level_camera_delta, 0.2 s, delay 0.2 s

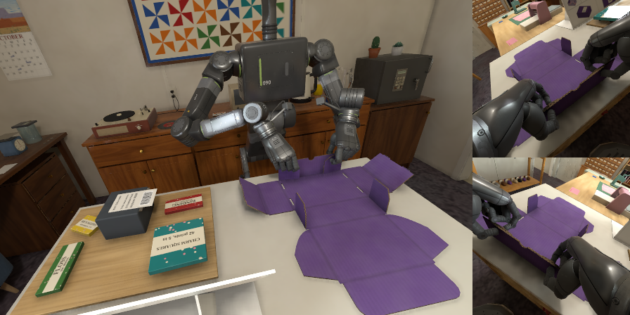R 143 413 620, 28 95 14, 33 5 -94, 1, tips 18 35 105, 19 57 107, 7 46 62, -10 43 56, -22 42 50. L 281 412 642, -30 95 8, 8 -5 100, 3, tips 17 -34 103, 19 -59 104, 6 -45 63, -10 -43 56, -22 -42 51. Base. Camera 458, -5 49 87, 99 10 0

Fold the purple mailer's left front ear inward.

R499505501501500501499t500516491i503485491m500500500r500500500l501499501 L500500499500498500497t501489497i501508498m500500500r500500500l500500500 B500500500
